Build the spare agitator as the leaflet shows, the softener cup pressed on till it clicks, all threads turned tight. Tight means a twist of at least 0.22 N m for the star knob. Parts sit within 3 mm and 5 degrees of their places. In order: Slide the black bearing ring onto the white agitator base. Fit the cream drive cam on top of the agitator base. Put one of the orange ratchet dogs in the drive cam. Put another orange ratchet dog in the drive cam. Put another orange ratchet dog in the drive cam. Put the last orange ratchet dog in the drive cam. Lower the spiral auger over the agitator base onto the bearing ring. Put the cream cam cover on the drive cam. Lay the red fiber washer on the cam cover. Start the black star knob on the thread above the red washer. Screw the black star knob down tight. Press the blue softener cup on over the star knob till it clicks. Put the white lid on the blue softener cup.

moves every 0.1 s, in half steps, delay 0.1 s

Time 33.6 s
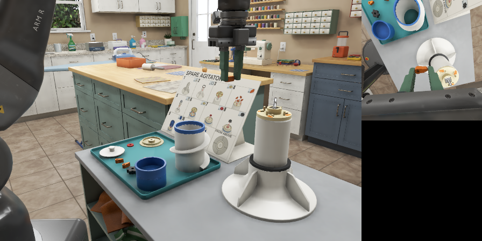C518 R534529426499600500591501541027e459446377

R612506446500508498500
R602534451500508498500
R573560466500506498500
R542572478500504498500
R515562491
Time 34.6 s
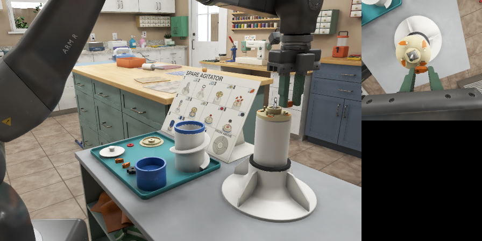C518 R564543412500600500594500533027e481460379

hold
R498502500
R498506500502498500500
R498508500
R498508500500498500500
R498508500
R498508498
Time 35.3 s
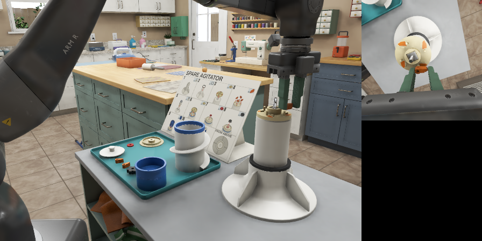C518 R564545413500600500594500534027e481460379

R498508498
R498510498
R498508498
R498508498
hold
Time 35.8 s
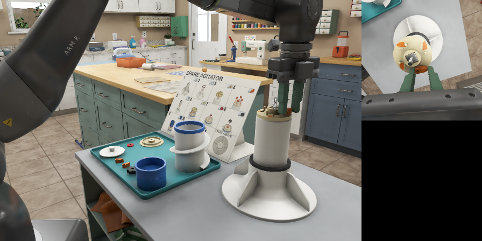C518 R564548413500600500594500535027e482461380

R498502500
hold
hold
R498500498500500500510
R498500498500500500509
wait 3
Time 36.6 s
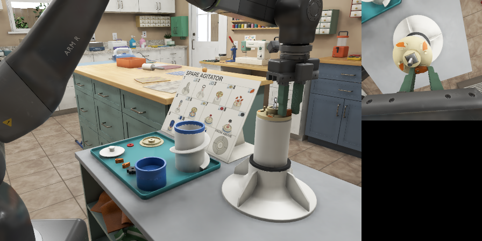C518 R564549413500600500594500535037e482461380

hold
R498486500
R498468500
R486446505
R465430513500502500500
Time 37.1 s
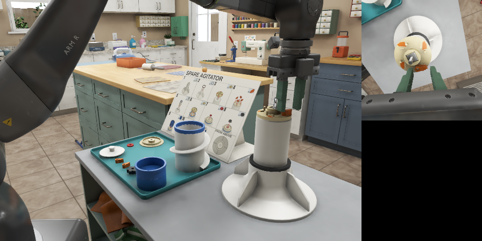C518 R564545413500600500594500535036e481461379

R434438526500504500500
R403468540500506500500
R384502550500508500503
R380526552500508500500
R384542550500508500500
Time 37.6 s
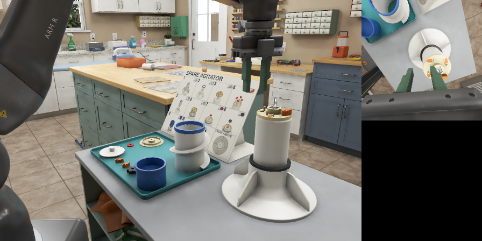C518 R539537424500600500596500529039e463449379

R386550548500508502500
R388556548500508502500
R390558548502508500500
R392560547502508500500
R392562545500506500500
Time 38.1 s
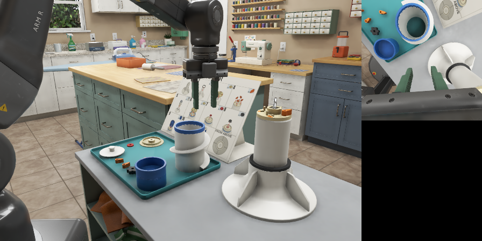C518 R509553437500600500598500522039e451446384

R392566545500506502500
R393566545500508502500
R393566545502508500500
R393566545502506500500
R393566545500506500500
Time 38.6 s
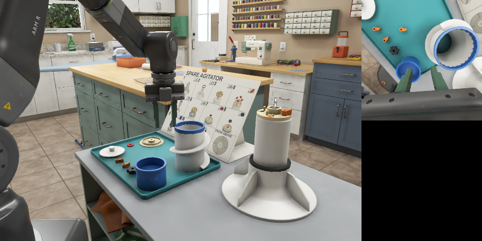C518 R484569449500600500599500516039e443448392

R395566545500508500500
R395568545502508500500
R397570543502506502500
R405568540500506502500
R419562535
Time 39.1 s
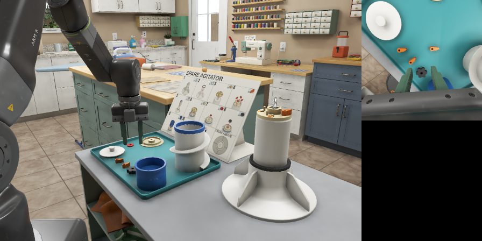C518 R456588461500600500600500510039e432456407

R438550525502504500500
R461538515
R480522506
R492508503
hold
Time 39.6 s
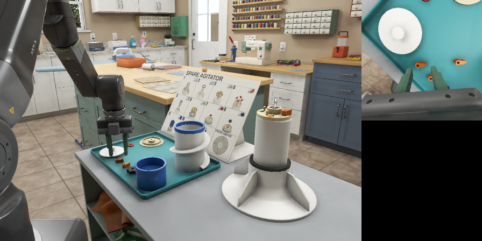C518 R444599466500600500600500507039e424464417

R500498498
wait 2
R500514498
R500530498500498500500
R500534498
R500526500500498500485
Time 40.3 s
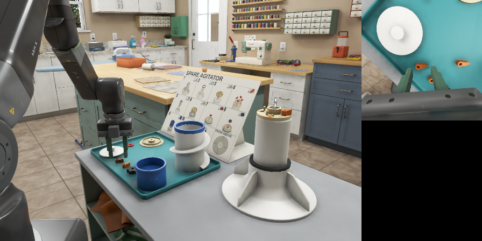C518 R444602466500600500600500508039e424466419

R500514498
hold
hold
hold
hold
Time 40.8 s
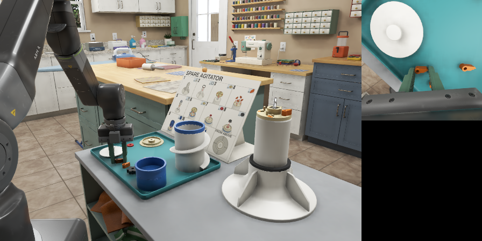C518 R444606466500600500600500509027e424469421

R500496500
R500480500500500500496
R502458498
R513430489500506500500
R529410483500512500500
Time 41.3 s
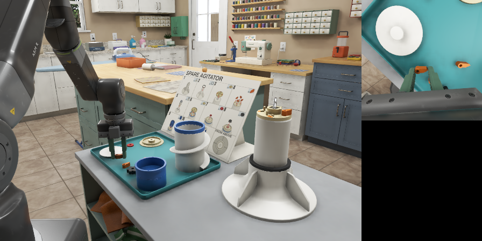C518 R445597466500600500600500507027e425463416

R552400471500518500500
R571402462500524500500
R586410454500530500500
R596420450500534500500
R602432447498536500500
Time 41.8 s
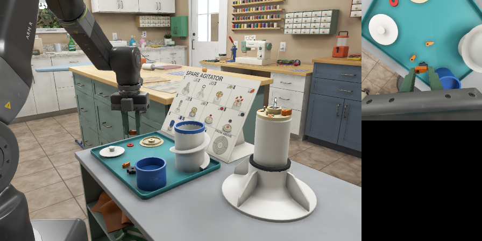C518 R465573456500600501599500483027e433449397

R606438445498538500500
R608444445500538498500
R609450442500540498500
R611454442500540500500
R611456442500540500500
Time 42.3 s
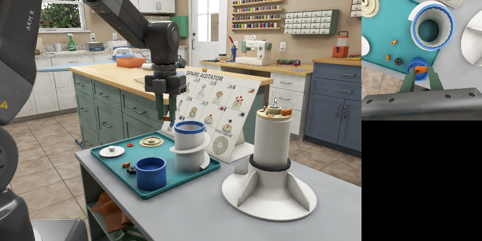C518 R491560443500600500588501453027e442445387

R611458440498540498500
R611460440498540498500
R613462442500540498500
R613462442500540498500
R611462440500540500500
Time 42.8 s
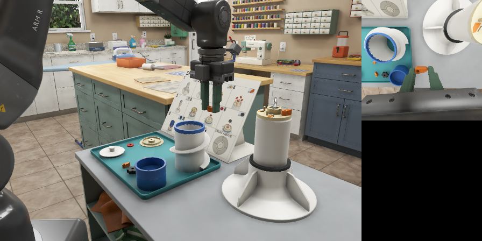C518 R521549427500600500565500424027e454446380

R609466440500540500500
R600472447500536498500
R584482455500530498500
R560494469500522498500
R536504481500514500500
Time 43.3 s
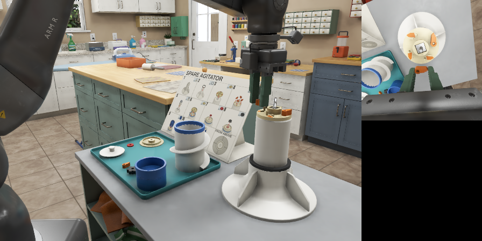C518 R548542414500600501537501407027e468450376

R515504491
hold
R498498498500500498500
R496498500
hold
